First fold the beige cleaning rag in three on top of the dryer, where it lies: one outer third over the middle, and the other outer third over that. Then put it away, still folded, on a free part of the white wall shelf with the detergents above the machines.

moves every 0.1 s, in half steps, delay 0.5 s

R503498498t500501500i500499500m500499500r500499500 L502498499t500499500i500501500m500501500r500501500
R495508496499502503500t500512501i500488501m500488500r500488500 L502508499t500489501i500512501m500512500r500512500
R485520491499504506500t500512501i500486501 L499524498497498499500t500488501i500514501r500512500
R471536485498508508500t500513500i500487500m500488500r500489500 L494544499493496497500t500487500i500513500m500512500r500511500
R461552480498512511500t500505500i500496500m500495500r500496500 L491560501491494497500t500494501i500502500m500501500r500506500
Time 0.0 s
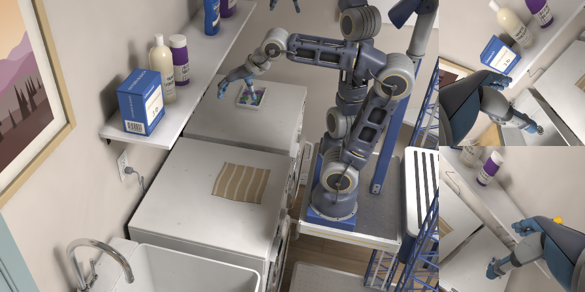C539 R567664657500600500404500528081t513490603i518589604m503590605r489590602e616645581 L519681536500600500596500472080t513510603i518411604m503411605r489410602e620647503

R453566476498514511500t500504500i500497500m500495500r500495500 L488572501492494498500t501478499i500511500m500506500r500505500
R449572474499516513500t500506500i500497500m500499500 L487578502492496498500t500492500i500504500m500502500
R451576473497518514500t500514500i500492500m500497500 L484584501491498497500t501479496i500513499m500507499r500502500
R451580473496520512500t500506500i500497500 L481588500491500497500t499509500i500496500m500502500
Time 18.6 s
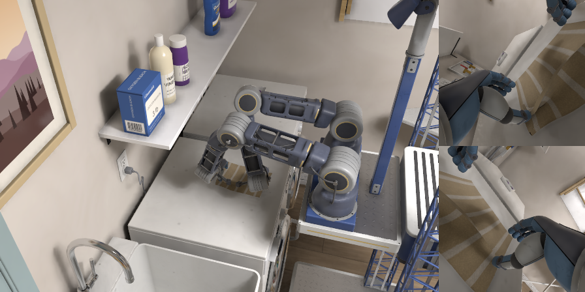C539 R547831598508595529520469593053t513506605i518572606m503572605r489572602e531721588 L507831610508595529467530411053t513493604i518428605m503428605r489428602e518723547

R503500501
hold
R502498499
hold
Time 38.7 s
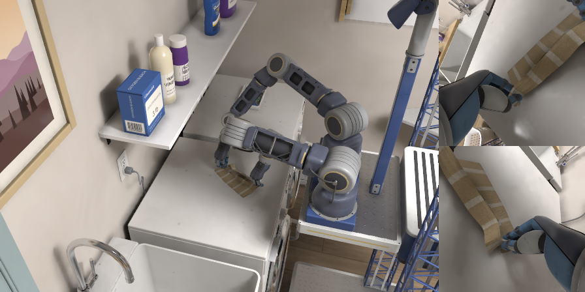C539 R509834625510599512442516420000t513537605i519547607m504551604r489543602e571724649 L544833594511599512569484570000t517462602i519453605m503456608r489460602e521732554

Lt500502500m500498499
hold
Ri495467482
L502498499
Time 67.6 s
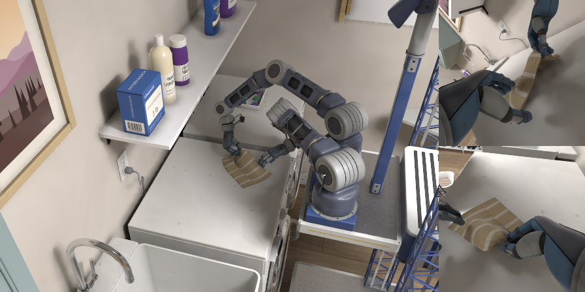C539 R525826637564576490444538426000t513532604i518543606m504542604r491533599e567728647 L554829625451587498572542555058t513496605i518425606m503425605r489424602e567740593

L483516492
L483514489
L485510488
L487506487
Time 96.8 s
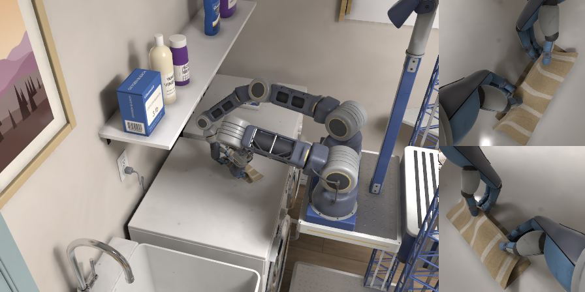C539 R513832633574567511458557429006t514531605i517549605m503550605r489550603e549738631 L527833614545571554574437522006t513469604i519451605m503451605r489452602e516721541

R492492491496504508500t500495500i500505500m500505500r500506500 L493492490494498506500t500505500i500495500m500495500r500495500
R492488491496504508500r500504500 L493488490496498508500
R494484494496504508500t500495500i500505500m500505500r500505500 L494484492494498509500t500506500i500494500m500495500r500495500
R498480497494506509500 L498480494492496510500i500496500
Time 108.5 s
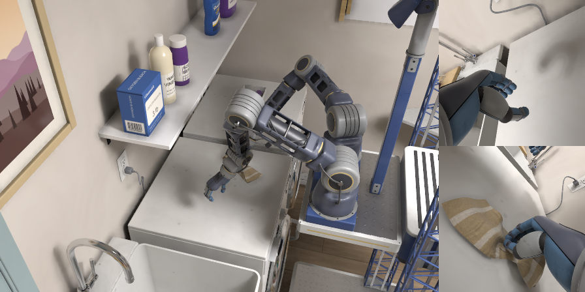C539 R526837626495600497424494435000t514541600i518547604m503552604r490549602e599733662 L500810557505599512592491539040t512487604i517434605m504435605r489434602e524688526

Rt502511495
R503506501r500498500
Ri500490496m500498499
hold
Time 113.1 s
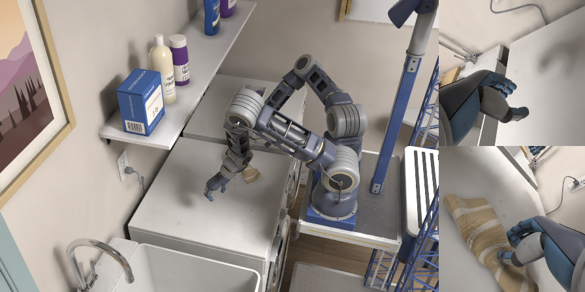C539 R526837626496600497424495435033t512515604i517561605m503561605r489561603e598732661 L499810557505599512592491539040t512487604i517434605m504435605r489434602e524688526

R503476498t501498500
R499466496t501501500i500497500m500499500r500494500
R494462494t500501499i500503500m500504500r500504500
R489462495t500503499i500507500m500507500r500508500
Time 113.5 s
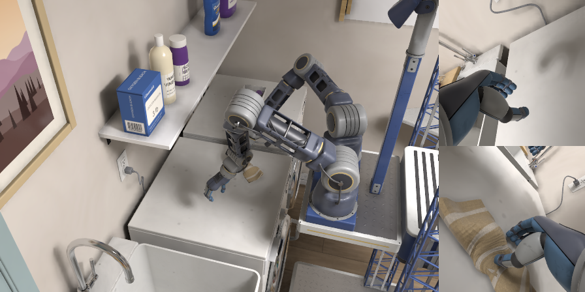C539 R526836626496600497424495435041t512508605i517561605m503561605r489561603e599731661 L499810557505599512592491539040t512487604i517434605m504435605r489434602e524688526

R487466492
R487472492t500499500i500507500m500506500r500507499
R491480494
R495488496
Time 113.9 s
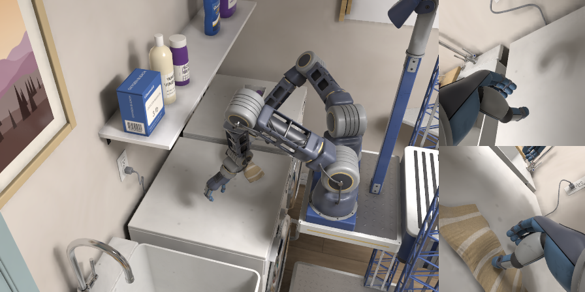C539 R526830625496600496425494434043t513507605i517562605m503563605r489561603e600727661 L500810557505599512592491539040t512487604i517434605m504435605r489434602e524688526

Rr500501500
R502498499
hold
hold
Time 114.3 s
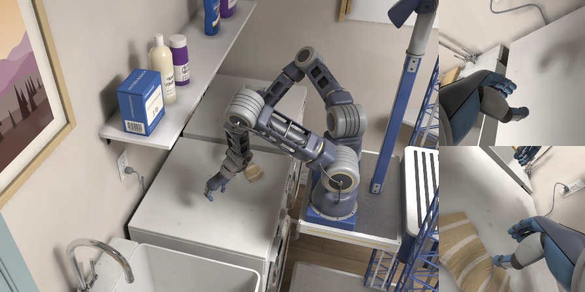C539 R523824624496600496425494434052t513507605i517572605m503571605r489572602e598722660 L500810557505599512592491539040t512487604i517434605m504435605r489434602e524688526

hold
hold
hold
R503498501
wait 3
R498498504499502496500t500505500i500495500m500495500r500495500 L504502509504500495500
R494496509501502490500 L505506523508502490500
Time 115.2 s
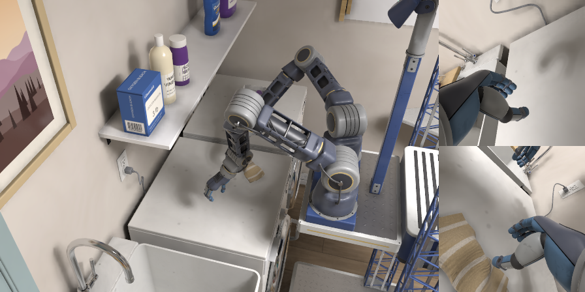C539 R523824624496600496425494434053t513506605i517572605m503572605r489573602e598721660 L500810557505599512592491539040t512487604i517434605m504435605r489434602e524688526

R490494514500502486500t500505500i500495500m500495500r500495500 L507512536513502484500
R489492517500502481500t500502500i500499500m500499500r500497500 L508516545517502479500
R487492523497504478500t500509499i500495500m500498500 L511518553520502475500
R485492524499504477500t500503500i500498500 L512520559520502472500e483528497
R485494524498502475500t500511498i500492499m500495499 L512522562520504472500
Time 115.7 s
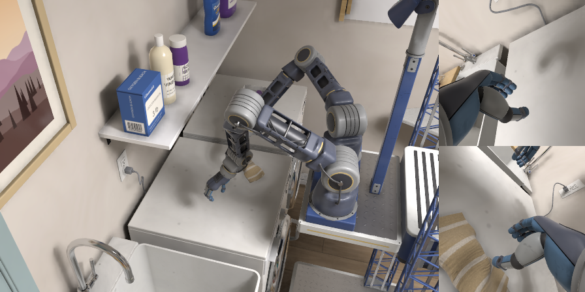C539 R522823625499600496424497435046t513509605i517569605m503568605r489569602e596720659 L500811560509599514591486538040t512487604i517434605m504435605r489434602e524689526

R483496525498502475500t500497500i500501500m499500500 L511522560523504473500
R485498524496502476500m500501500 L512522562523504473500
R485498524497500478500 L511522560521504474500
R485500524497500478500 L511522560521506474500
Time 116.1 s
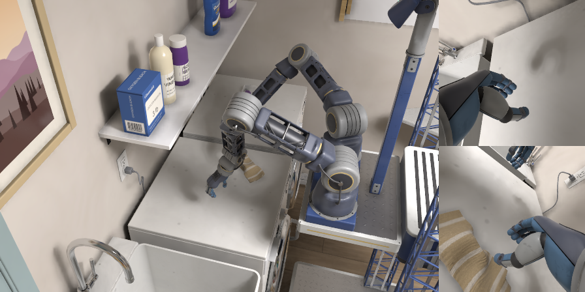C539 R519822630515599494423509437037t513516604i517564605m503566605r489566602e587716656 L503815572527592527587464534040t512487604i517434605m504435605r489434602e521693525

R485502524496500476500 L514522561523506473500
R483502525496498476500 L514524561523506473500
R485504524496498476500 L512524559522508476500
R485504522496498479500 L510520556521508477500
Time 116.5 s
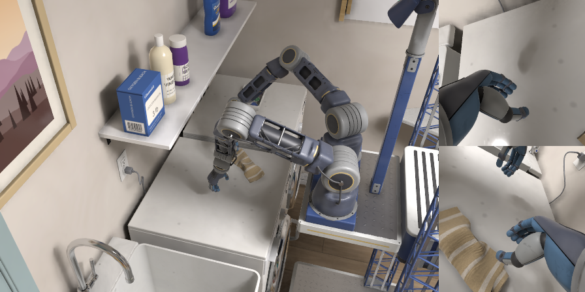C539 R517822635531595492425520437038t513515604i517565605m503565605r489566602e578718652 L505820585544581539580445525040t512487604i517434605m504435605r489434602e516703524

R489504519498498482500 L510518548518506481500
R493504514498498487500 L510514537514506486500
R495502511499498491500 L508508526509504489500
R499500506499500496500 L504504514506502494500
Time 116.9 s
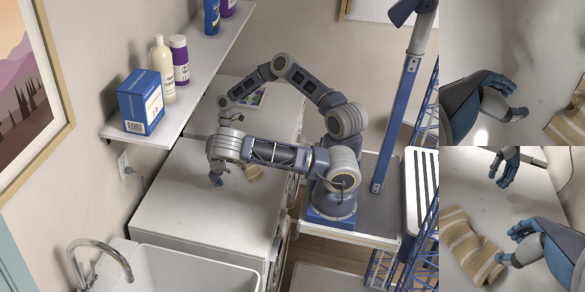C539 R513822641548587490430531436040t513513604i517565605m503565605r489566602e568726648 L508825599561563549567427511040t512487604i517434605m504435605r489434602e510726516

R500500500499500498500
hold
R502498499
hold
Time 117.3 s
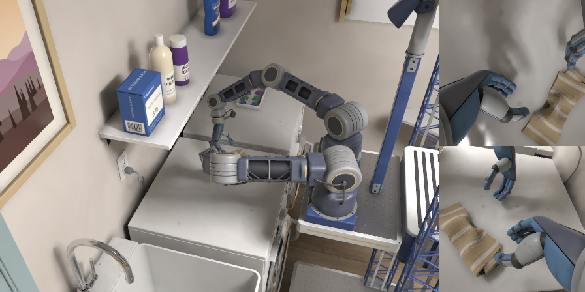C539 R511823645559580488435538434040t513513604i517565605m503565605r489566602e562734644 L510828610572546552556417497040t512487604i517434605m504435605r489434602e510742515

hold
R509502496504500502500 L521496498497498502500
R518506491508500504500 L541492497493498504500
R526508488512500507500 L554490495490498507500
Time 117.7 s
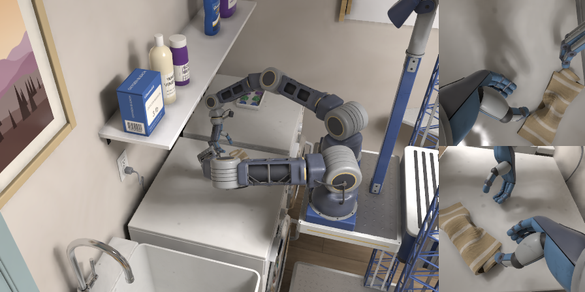C539 R511823645560579488436539434040t513513604i517565605m503565605r489566602e561735643 L510828610572545552555417496040t512487604i517434605m504435605r489434602e510743515

R529510486514500507500 L562492495488498508500
R529512486514500507500 L567494496487498509500
R529514483515500509500 L568498498487496509500
R531514485515500509500 L562502500487496509500
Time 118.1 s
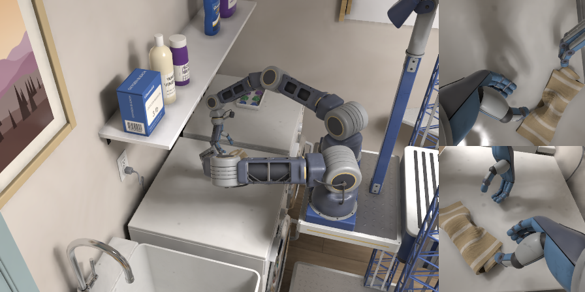C539 R513825644558581491435540436040t513513604i517565605m503565605r489566602e563732644 L516828610570549552557418500040t512487604i517434605m504435605r489434602e510739517

R528514484515500509500 L553506501488498508500
R520518487512500507500 L537512502492498506500e532470570
R512520490508500504500 L524518501495498503500e526484554
R508520494 L514518500e515500533
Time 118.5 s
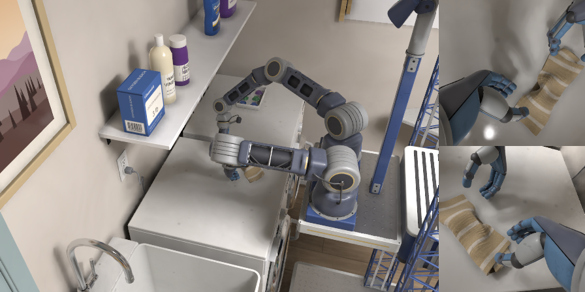C539 R519828642553585501432543440040t513513604i517565605m503565605r489566602e567723646 L530827609566558548562422509040t512487604i517434605m504435605r489434602e512723530

R505516497 L507516500e504510514
R503508498 L503510498e501506504
R503502498 Le499506503
Rr500502501
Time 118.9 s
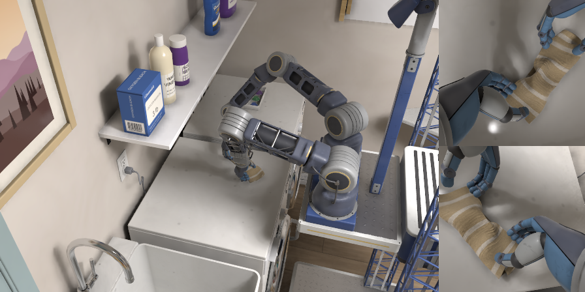C539 R523832640549587507430544444040t513513604i517565605m503565605r489566602e567718646 L537830610563563546565425514040t512487604i517434605m504435605r489434602e519714545

Rm500502501 Lm499498501r500498500
Rr500503501 Lm499497501
Lr500497500
R502500503r500504501
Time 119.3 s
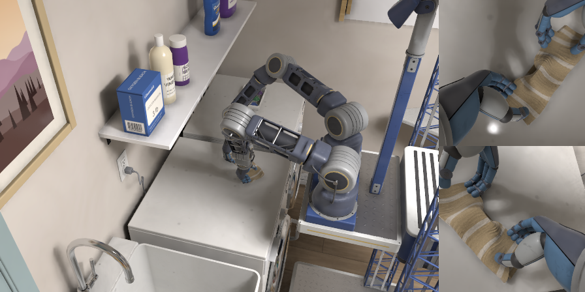C539 R523834639549587507430544444039t513513604i517565605m504565605r490564601e567719646 L537833610563563546565425514039t512487604i517434605m504436605r489435602e520715547

R498500508 L503500498500500500500m499496500
R496500512m499503501r499504501 Lr500497501
R497500514
R497502514r499505501 Lm499496501
R495502515
R495502515r499505501
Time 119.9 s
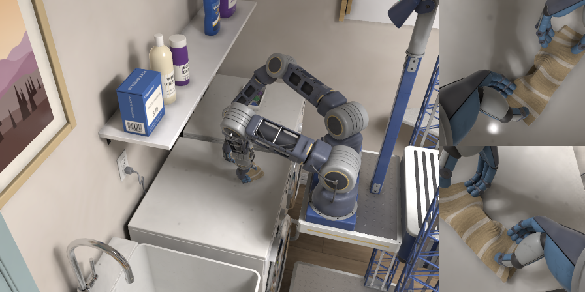C539 R522834640549587507430544444040t513513604i517565605m504565605r490565602e567720646 L537832610563563545565425514039t512487604i517434605m504436605r490435602e520715548

R496502512
R498502511 Lr499497500
R498502508m500503500
R500502507r498505501
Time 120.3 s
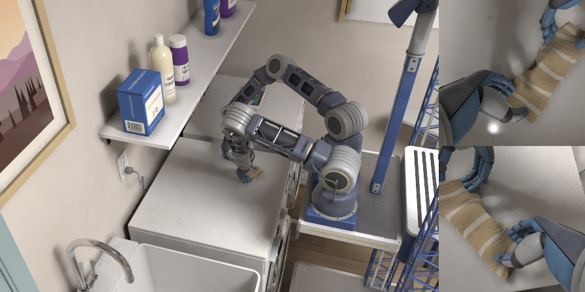C539 R521834643549587507430544444040t513513604i517565605m503565605r490565602e567722646 L537832610563563545565425514040t512487604i517434605m503435605r490434602e520715548

hold
Rr498506500
hold
hold
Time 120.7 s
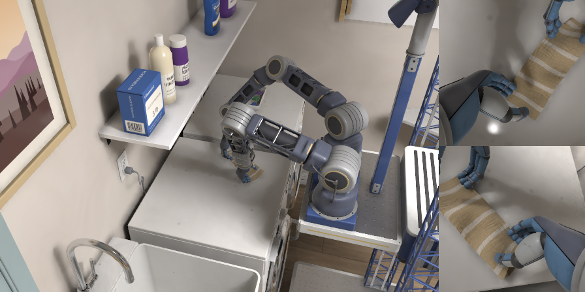C539 R520834646549587507430544444040t513513604i517565605m503566605r490565602e567723647 L537832610563563545565425514040t513487604i517434605m503435605r490434602e520715548

Lm500496500
Rm500501501
Rr499505501
R504494499498500501500m499501501 L503494501494498502500
R507480503498502504500 L505480504483496504500
R509472503496502508500r499504501 L508470509478494510500m500499500r500499500
R512474504493502512500m500499499r500498500 L512474511479494519500m500502500r500502500
R514482503491500515500r501496499 L515484512483498525500m500503500
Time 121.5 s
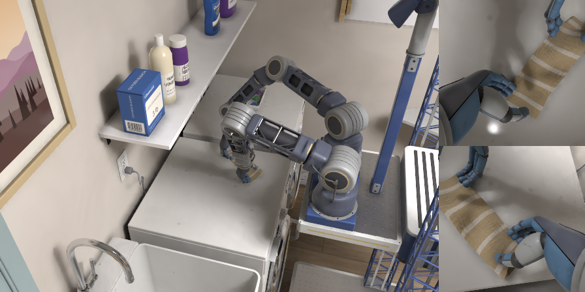C539 R520834646549587507430544444040t513513604i517565605m504566605r489566602e567723647 L537832610563563545565425514040t513487604i517434605m503435605r490434602e520715548

R513486506492500517500r501496499 L514490510487500530500
R513490506492502517500 L512492511488500532500
R515492505490500518500 L513494513489500531500
R515494505490500518500 L515496512489500531500
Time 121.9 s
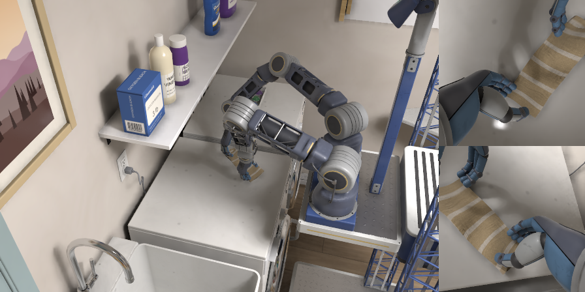C539 R521829647542591503426536443041t513513604i517565605m503567605r488569603e573720650 L539828612553576537572436528041t513487604i517434605m503432605r489433602e526708555

R515496505490502518500 L515496512488500532500
R515496505490502518500 L515498512489502534500
R515498505490500518500 L515500512489502534500
R515500505489500519500 L517504511489500531500
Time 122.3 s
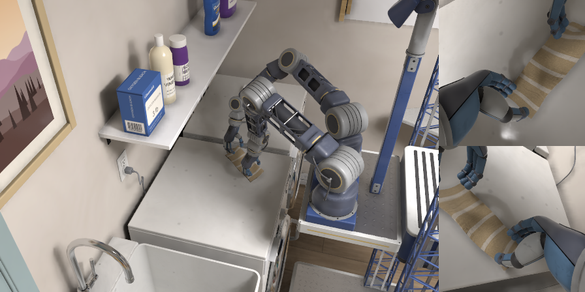C539 R523828648531595498423524441040t513513604i517565605m503566605r489567602e584721655 L540827614537588530583455532040t513487604i517434605m503434605r489434602e542702570

R517504503487502520500 L517506511489498531500
R517508503487504520500 L514508510490498533500
R512512504487502520500 L514512507489498531500
R509518503491502515500 L511516505491500523500
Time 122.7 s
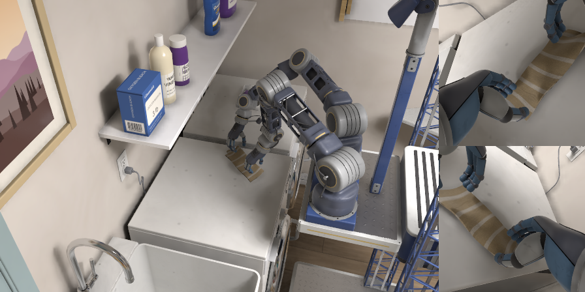C539 R526828649518598490420509441040t513513604i517565605m503566605r489567602e596725660 L542827617513597522592480534040t513487604i517434605m503434605r489434602e555703581

R507524500496502508500 L507522503498500511500
R503520498 L503520501
R502510499 L502510499500500500500
hold
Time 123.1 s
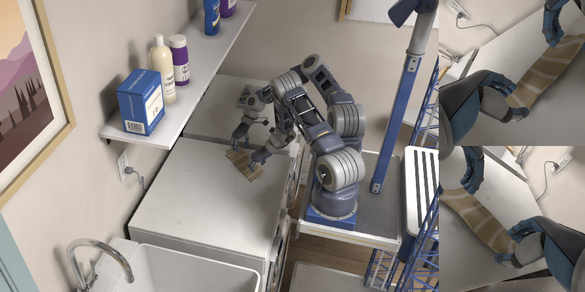C539 R528830650502598480419490442040t513513604i517565605m503566605r489567602e608736663 L545829619490599514593505536040t513487604i517434605m503434605r489434602e567710589

hold
hold
hold
hold
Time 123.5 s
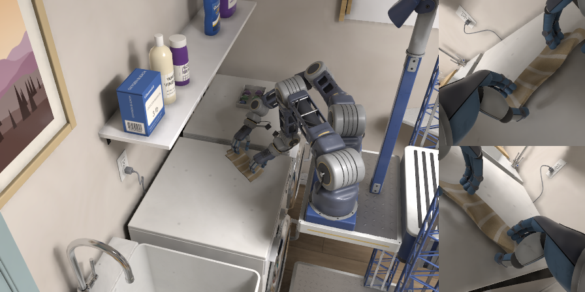C539 R529834650499598478419486443040t513513604i517565605m503566605r489567602e611742663 L545833620485598512593510536040t513487604i517434605m503434605r489434602e570715592

R499496496
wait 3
R504500499494502509500 L503504501497498509500
R507504503488504518500 L504510502492496520500
R507508503487504520500 L504512499489496524500
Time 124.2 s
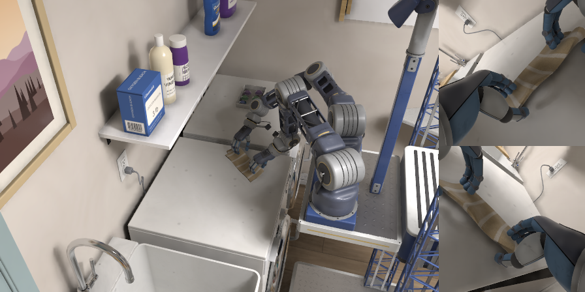C539 R529834650499598478419486443040t513513604i517565605m503566605r489567602e610742663 L545833620485598512593510536040t513487604i517434605m503434605r489434602e569715592

R500508500489504519500r500497500 L501508497490496521500r500503500
R495506496491504515500t500506500i500497500m501498500 L497504495494496516500t500494500i500503500m500502500
R494502494495502511500t500505500i500495500m501496500r500496500 L496502493495498511500t500496500i500504500m500505500r500505500
R493502493m500495500r500496500 L493502493t500499500i500502500m500502500
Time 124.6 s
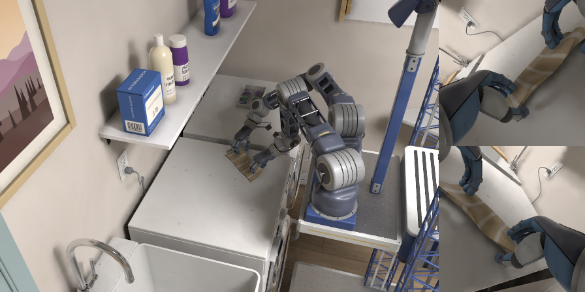C539 R529835650490596473420476446040t513513604i517565605m503566605r489567602e615747663 L545835620476597508591520537040t513487604i517434605m503434605r489434602e573719594

R492502491498500501500i500498500m500499500r500495500 L492502491t500496500i500503500m500502500r500505500
R493502493t500509499i500495499m500498500 L491502489501500502500t501489498i500506499m500503499
R494502494t501517496i500491498m500496499 L493502493t501482496i500510498m500505498
Rt501521494i500488497m500493498r500497500 Lt501483495i500510498m500506498r500503500
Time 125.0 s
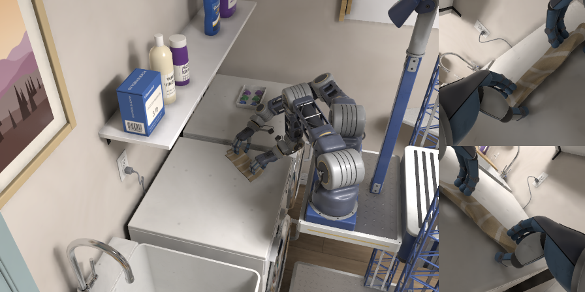C539 R528836650481593468421466449034t513517604i517563605m504564605r489564602e620756661 L544836619466594502587531538035t513484604i517437605m503436605r489437602e577725596

Rt501516494i500490497m500493498r500495500 L501498497t501488497i500508499m500506499r500504500
Rt500504500i500496500m500496500r500495500 Lt499511504i500495502m500500502r500499500
Rt500497502i500499501m500499501r500495500 Lt499516505m500498502
Rt499495502i500500501r500496500
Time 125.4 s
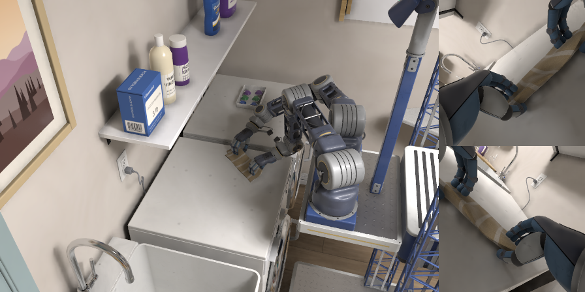C539 R526836649480592467421465449020t513526603i517556604m503561605r489559602e618757661 L542836618465594502587532538019t513474602i517443604m503440604r489442602e577726596

Rt499495502m500499501r500496500 Lt499505501
R502498499t499496502i500501501 Lt499504500
Rt500496502r500498500
R502498499r500498500
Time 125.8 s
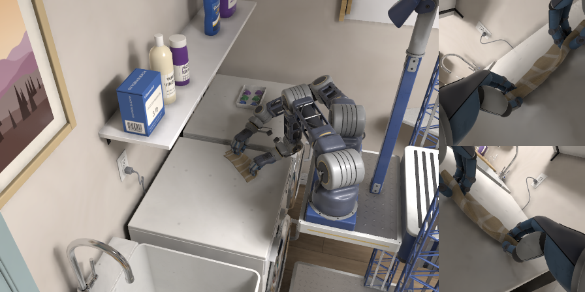C539 R526836649480592467421465449005t514535601i517550604m503555604r489553602e618757661 L542836618465594502587532538021t513476604i517443605m503442605r489442602e577726596

Rr500498500 Lt500504501
hold
hold
Lt500504501
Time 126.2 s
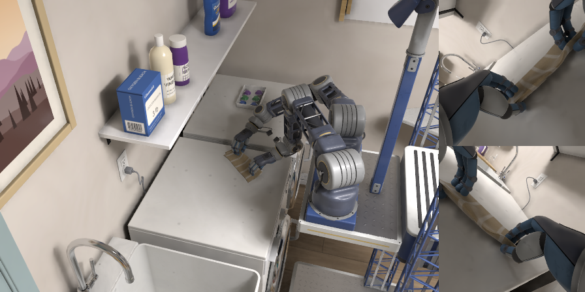C539 R526836649480592467421465449010t513530603i517551605m503554605r489550602e618757661 L542836618465594502587531538023t513478604i517442605m503442605r489441602e577726596

Rt500503499i500498500m500498500 L499500498t500499500i500502500m500501500r500502500
R501500497t500507498i500496499 L498502497t501492498i500505499m500503499
Rt501512496i500493498m500496499r500499500 L497502495t501486497i500508498m500505499r500505500
Rt501515494i500491497m500495498 L496500493t501483494i500510497m500506498r500506500
R501498497t501513495 L497498495t501490497i500506498m500504499r500506500
Ri499492497m500497499r500499500 L498498497t501491497i500506499m500504499r500504500
R501500497t501513495m500497499r500498500 L498498497r500503500
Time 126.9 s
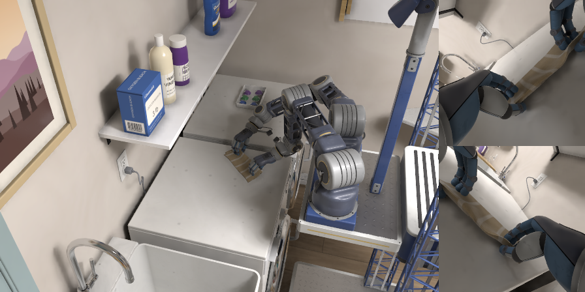C539 R526837649480592467421465449005t513532603i517548604m504552605r489548602e618757661 L542837618465594502587531538017t513474603i517445605m503444605r489443602e576726596

Ri499491497 Lt501492497i500506498m500503499
R501498497t502513495m500497499 L501498497t501491497i499507498m500504500r500503500
R501498497t502514494
Ri500490496m500496499r500497500 Lt501490496i499508498m501504499
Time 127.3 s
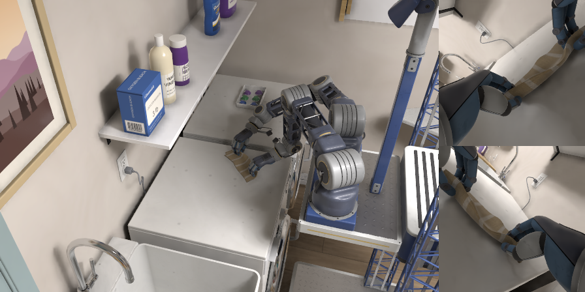C539 R526837649480592467421465449001t513534602i518548604m503549604r489547602e618757661 L541837617465594502587531538002t514464601i518451603m503448604r489449602e576726595

Li500509497m501505498r500502500
R501498497 Lt501489495r500502500
hold
Rr501498499
Ri499489496
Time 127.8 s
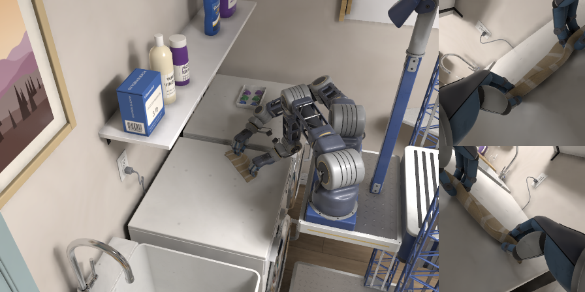C539 R526837649480592467422465449001t513535603i518548605m503548604r489546603e618757661 L541837617465594502587531538001t514464602i517452604m504451604r489453603e576726595

Lr500501500
Li499509497
Rt502515494 L501496497
R500490500 L502488496
R499478503 L503480493t501488495
R499466503m501496499r500498499 L501470494
R498458501 L499460498m500505499
R497452499499502503500t502515493 L497452499498502501500
R498446501m500496498r500498500 L496446501i500510496
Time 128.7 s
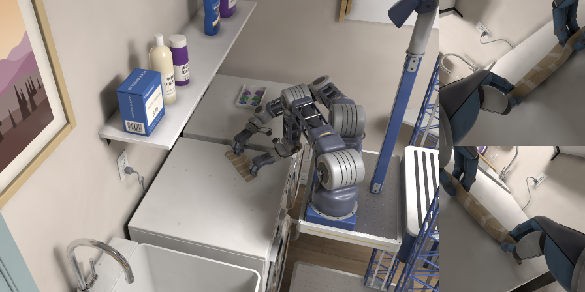C539 R526836649480592467422465449001t513534603i517548605m503548604r490546603e618757661 L541836617465594503587531538000t514464602i517452605m504451604r489455603e576725595

R498444501499502503500 L494444499499502503500t501487495m500505498r500501500
R497444502499504503500 L493444500499502503500
R497450502 L491450501499504503500
R497458502498504501500 L493458500
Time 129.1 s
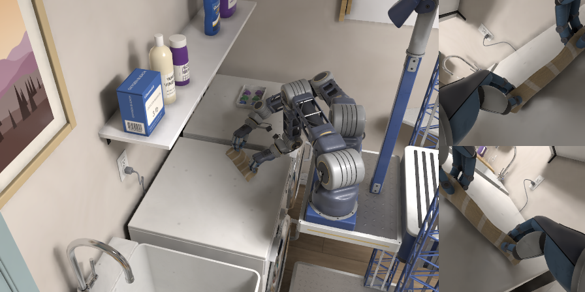C539 R525827650479592467421464450001t513535603i517548605m504548605r489545602e619751662 L540826617465594502587532537000t514465602i517452605m504452605r489455603e575718594

R497468502 L494470499498502501500t501487494
R498480501499502503500 L497480499
R500490500 L499490498499500503500
hold
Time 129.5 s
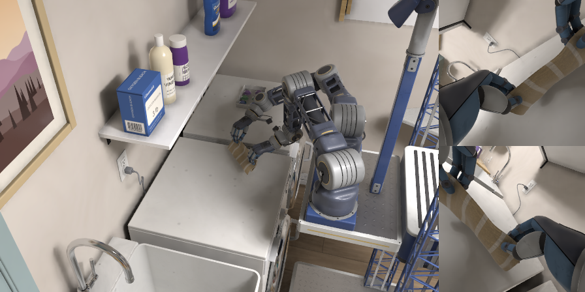C539 R524815651477592467421463451001t513534603i517548605m504547604r489545603e622743663 L538815617463593503588534534000t514464602i517452605m503452605r489456603e575708591

L502498499
hold
hold
hold
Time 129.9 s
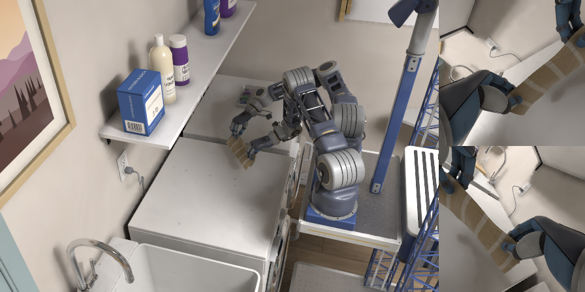C539 R523812651476591467421462453001t513534603i517548605m504547604r489545603e623741663 L537812617462593502588535534000t514464602i517452605m503452605r489456603e575704590

hold
hold
hold
hold
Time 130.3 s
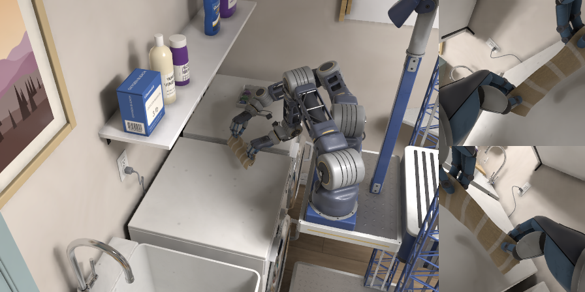C539 R523812651475591467421462453001t513534603i517548605m504547604r489545603e623741663 L537812617462593502587535534000t514464602i517452605m503452605r489456603e575704590

hold
hold
hold
hold
